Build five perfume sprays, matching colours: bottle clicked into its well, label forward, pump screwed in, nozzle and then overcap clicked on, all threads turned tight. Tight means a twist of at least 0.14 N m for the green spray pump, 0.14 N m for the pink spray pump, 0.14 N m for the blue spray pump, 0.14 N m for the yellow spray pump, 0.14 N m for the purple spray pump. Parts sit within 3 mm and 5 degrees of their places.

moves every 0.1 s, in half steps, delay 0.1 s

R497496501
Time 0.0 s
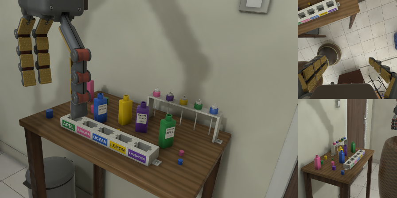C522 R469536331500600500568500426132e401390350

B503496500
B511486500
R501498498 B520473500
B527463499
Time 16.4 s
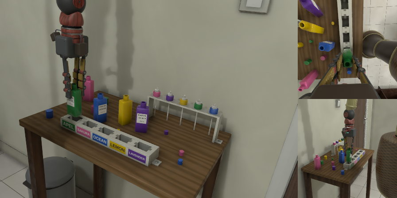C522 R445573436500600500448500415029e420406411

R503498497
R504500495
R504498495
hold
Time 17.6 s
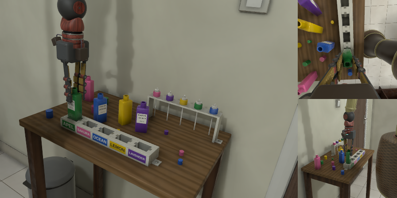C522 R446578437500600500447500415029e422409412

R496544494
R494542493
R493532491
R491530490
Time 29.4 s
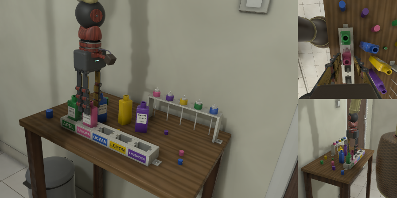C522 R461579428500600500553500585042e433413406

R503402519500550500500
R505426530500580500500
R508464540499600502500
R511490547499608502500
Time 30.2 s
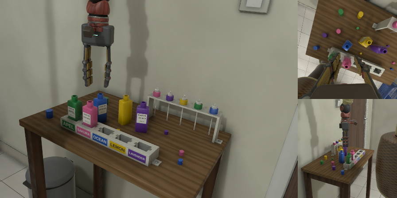C522 R464565442500600499598500479046e425404407

R506528535502594501500
R506532524500566500500
R504524512500536500500
R501510503
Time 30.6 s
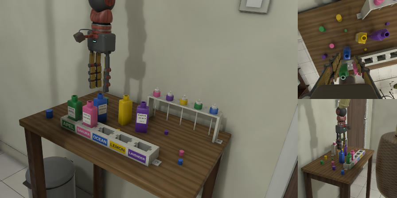C522 R466571449500600499570499429046e427411413

hold
R498496495
hold
hold
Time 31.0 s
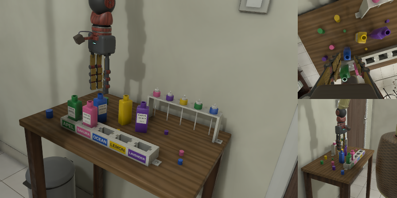C522 R465572449500600500568500427046e428412414

hold
R500496496
hold
hold
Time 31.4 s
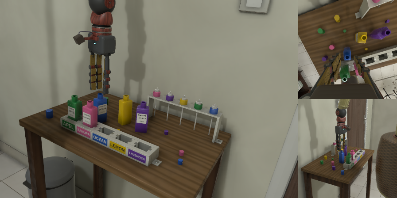C522 R465572449500600500568500427046e428412414

hold
hold
R498508499502502501500
R498524499502504501500
R499544497
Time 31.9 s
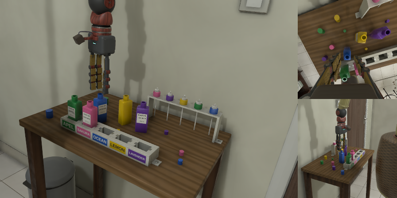C522 R465572449500600500568500426046e428412414

R499556497
R500550496
R500532496501500498473
R499514497
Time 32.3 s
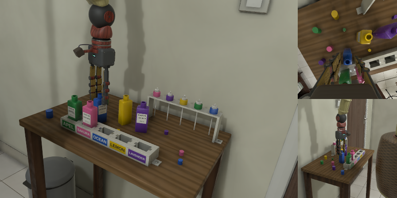C522 R465583450499600500567500426046e432420418

hold
R499498497
hold
hold
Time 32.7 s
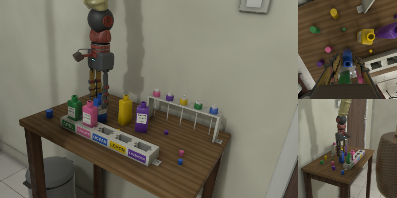C522 R465585449500600500567500426042e433422419

hold
hold
hold
R501478496
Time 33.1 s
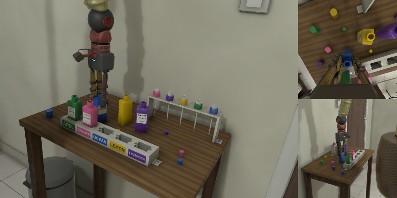C522 R465586449500600500567500426029e433422419

R502456494500504500500
R507424483500520500500
R510404465499538502500
R518394445500560500500
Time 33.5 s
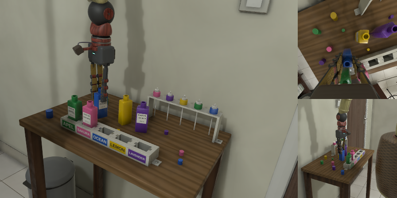C522 R466578448501600500562500422029e430415415

R522402427499578502500
R529416417499594502500
R532436414499600502500
R530476413497600501500
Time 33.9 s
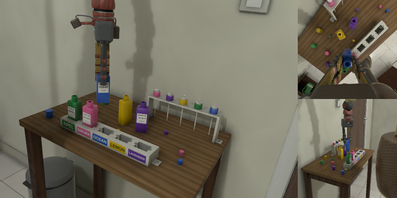C522 R470558435501600501515501401029e425401400

R525520420497592501500
R516568442497566501500
R510594465498538499500
R502584484498518499500
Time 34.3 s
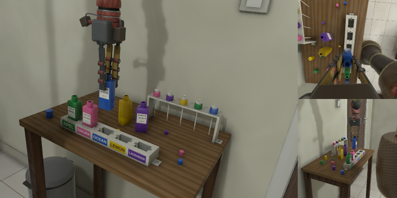C522 R475560420500600501455501411029e430401393

R498556493
R497524497501502498500
R493508495
hold
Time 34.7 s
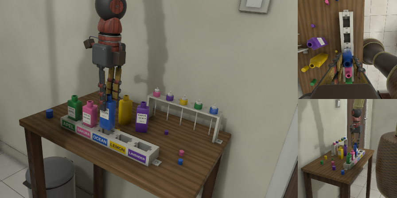C522 R476574418500600500448500415029e437410396

hold
R499502502
R499508502500502500500
R497514501
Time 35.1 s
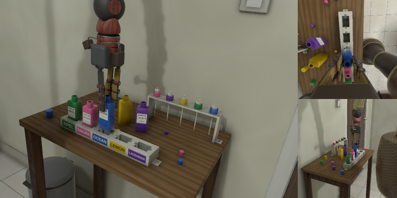C522 R476574418500600500448500415029e437410396

R496518499
R496528499
R497536497
R495544496
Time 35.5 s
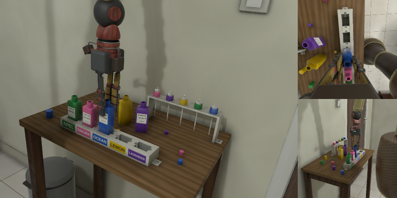C522 R476579418500600500447500415029e439414398

R491544494
R490534494
R488530491
R493518495
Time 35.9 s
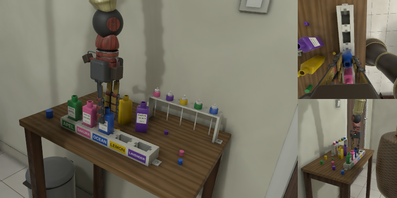C522 R475584418501600500447501415029e442418400

R499502497
R499494497
R499490497
R499488497
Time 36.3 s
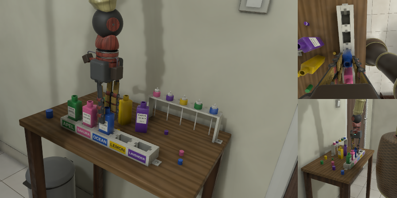C522 R475584418501600501447501415029e442418399

hold
hold
R499488497499500502513
hold
hold
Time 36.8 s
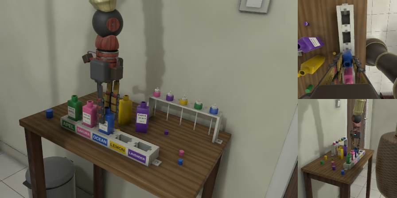C522 R475584418501600501447501415029e442418399

hold
hold
hold
hold
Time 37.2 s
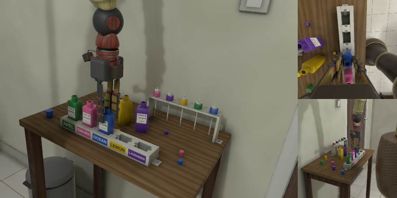C522 R476583418501600501447501415036e441417399

hold
R498488499
R498468499
R499438502500496500504
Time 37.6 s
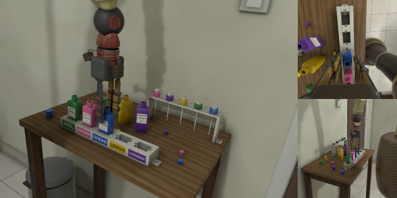C522 R476583418500600500447500415042e441417399

R501406509500488500500
R510406530500466500500
R523436556500436500500
R533478580498412499500
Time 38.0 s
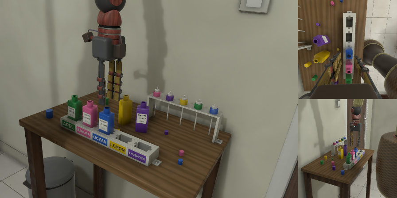C522 R477567421501600501457501410046e433406396

R539502593500398500500
R538514595500394500500
R534518589500396500500
R526524570502416501500
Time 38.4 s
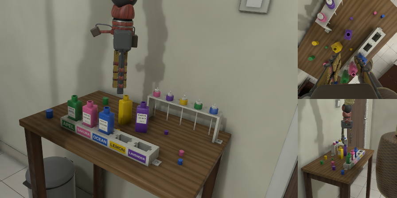C522 R484566439500600500524500403046e435410405

R515530543503450499500
R505526515503478499500
R501510503503492499500
hold
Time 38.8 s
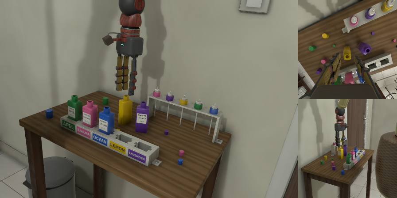C522 R488572450500600500562500422046e439418412

hold
R500498496
hold
hold
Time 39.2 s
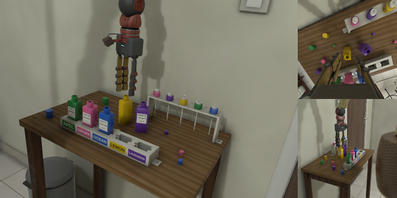C522 R488572450500600500563500422046e439418412

hold
hold
R497508497500502500500
R497524497
R497544497
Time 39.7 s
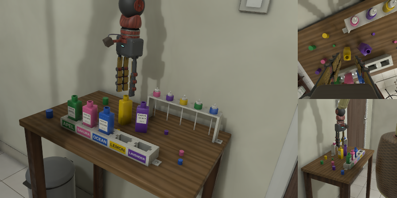C522 R488573450500600500562500422046e439419412

R499554497
R497550497
R499532497501500498473
R499514497
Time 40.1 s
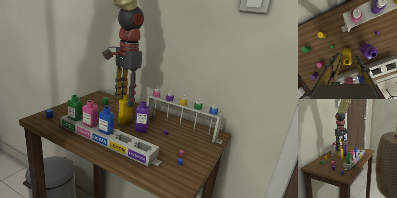C522 R488583450500600500562500422046e443426415

hold
R498498499
Re517504511
hold
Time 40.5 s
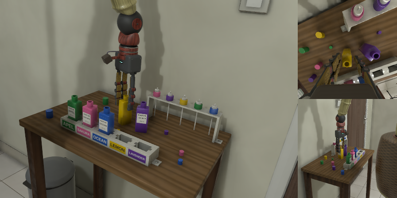C522 R488585450500600500562500422045e443428415

hold
hold
hold
hold
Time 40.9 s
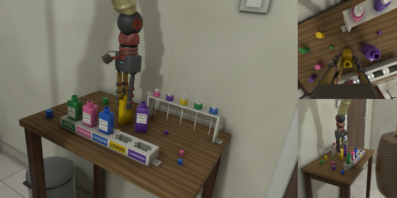C522 R488586450500600500562500422030e444427416

hold
R499496497
hold
hold
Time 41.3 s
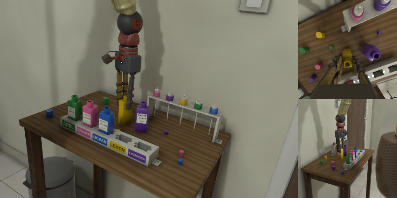C522 R488586450500600500562500422029e444427416

R500480489500488500500
R501464477500472500500
R502456451500438500500
R503460426500406500500
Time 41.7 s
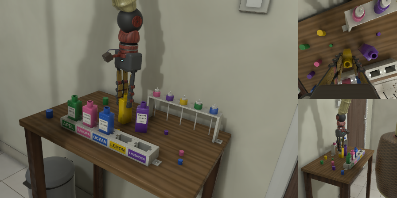C522 R488582448501600500569500428029e443424414

R505464416500392500500
R506468414500390500500
R505474416498388499500
R504478418498388499500
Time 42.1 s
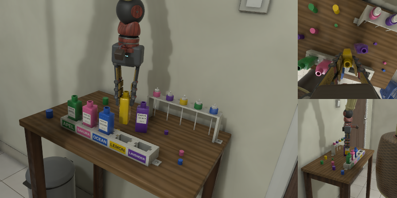C522 R489575432500600501600500491029e443416403

R504482420498390499500
R504484420498392499500
R503496432498410499500
R502510451498434499500
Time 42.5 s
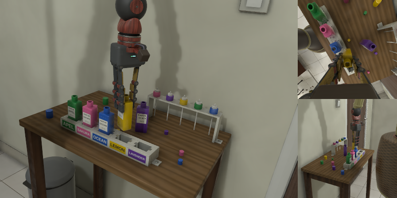C522 R490572415500600501576499565029e443412393

R501512477498464499500
R498504493498486499500
hold
R496496500
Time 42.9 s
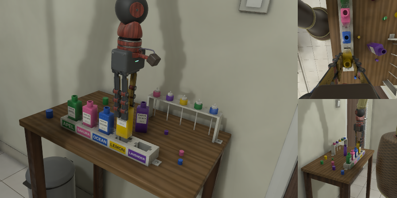C522 R491574408500600500553500585029e445413390

hold
hold
hold
hold
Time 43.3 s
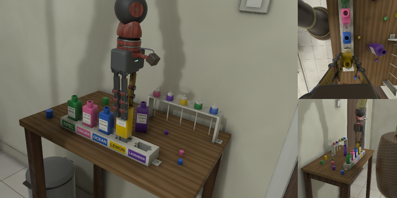C522 R490574408500600500553500585029e445413390

hold
R499502502
R500508500
R498514499
R498516499
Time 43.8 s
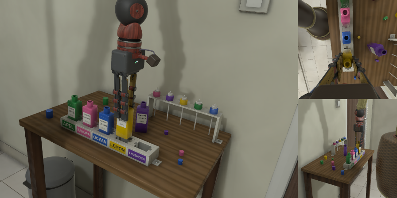C522 R491575409500600500553500585029e445414390

R498526499
R496536499
R493544497
R491544496
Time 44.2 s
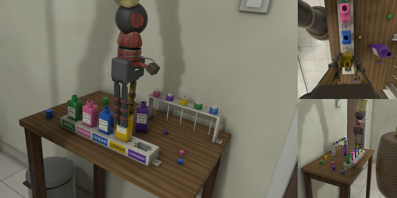C522 R491581409500600500553500585029e448418391

R489532496
R487528495
R493516497
R496502499
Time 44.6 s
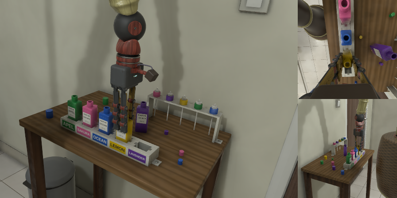C522 R491584409501600500553499585029e450421392

R498494499
R498488499
R498486499
hold
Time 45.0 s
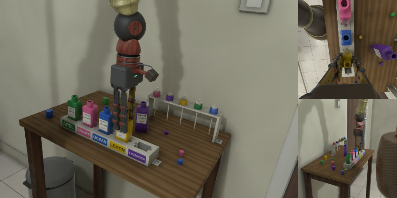C522 R491584409501600500553500585029e449420392

hold
R498486499499500502513
hold
hold
hold
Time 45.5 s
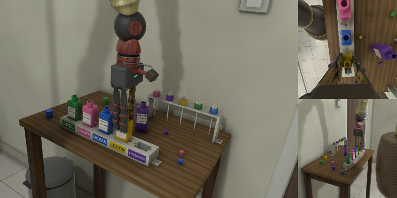C522 R491584409501600500553500585029e449420392

hold
hold
hold
hold
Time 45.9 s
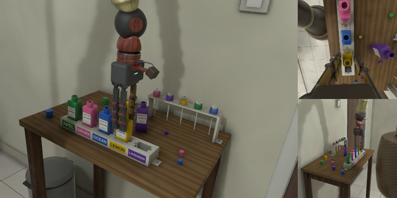C522 R491583409500600500553500585042e449419392

R496490499
R496474499
R497448501501498498504
R500418504
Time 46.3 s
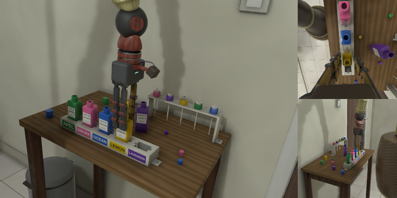C522 R491581409500600500553500585042e448418391

R507410520500490500500
R515426543499480502500
R529460567499468502500
R542492590500458500500
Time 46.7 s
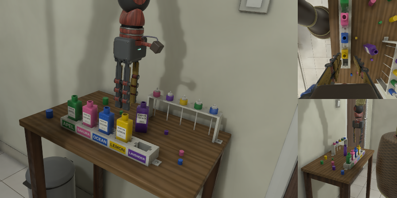C522 R492565413500600500546500589044e441408391

R542516596500454500500
R540524595502454501500
R528526571502464501500
R514528540503478499500
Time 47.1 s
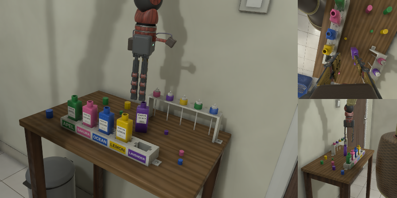C522 R502567432500600499516501599046e445416401

R504522512
hold
hold
hold
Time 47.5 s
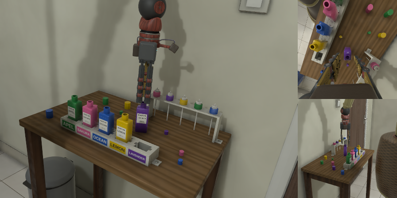C522 R504572438500600500507500600046e447421404

R498498499
hold
R498500499
R498508499500504500500
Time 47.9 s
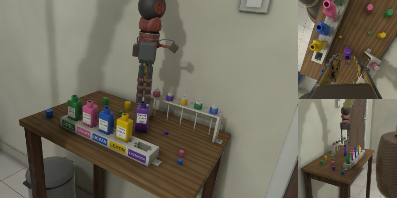C522 R504572438500600500507500600046e447421404

R496522499500510500500
R498540499
R498554499
R498550499
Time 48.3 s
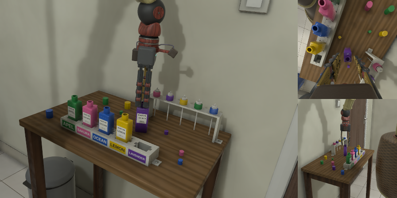C522 R504577438500600500511500599046e449424406

R498534499501502498473
R498514499
R496504499500500500500
R496498499
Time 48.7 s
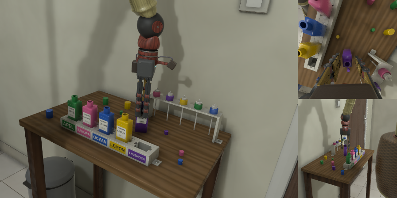C522 R504585438500600500512500599046e452430407

hold
hold
hold
hold
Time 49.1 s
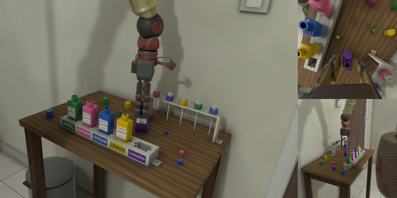C522 R504585438500600500512500599044e452430407

hold
hold
R499482491500502500500
R499466480500506500500
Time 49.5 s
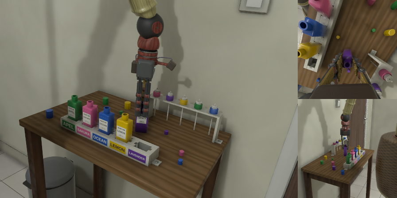C522 R504585438500600500512500599030e452430407

R503454449501516498500
R503452417500526500500
R503454394500534500500
R505460388500536500500
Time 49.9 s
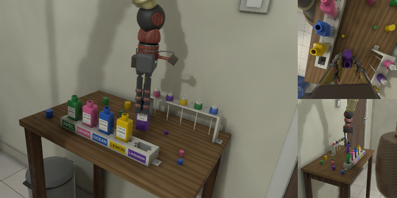C522 R504578428500600500522499597029e450423400

R505470388499536502500
R504480396497534501500
R502496425497526501500
R500510457498514499500
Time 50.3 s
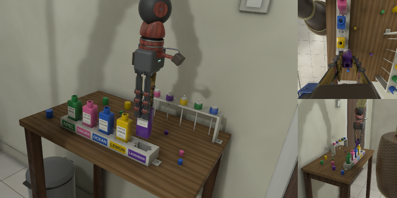C522 R505572405500600501546499589029e450416386

R498512482498506499500
hold
hold
hold
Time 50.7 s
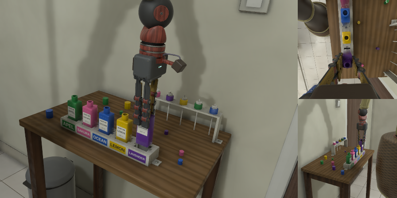C522 R506574399500600500552500585029e451417383

R496500500
R496506500
R496514500
R497518501
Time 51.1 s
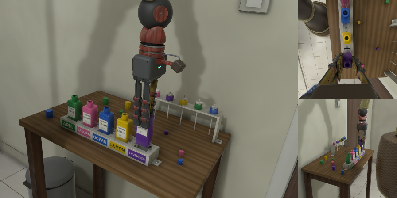C522 R505575399500600500552500585029e452417384

R497526501
R496536499
R491544496
R489544496
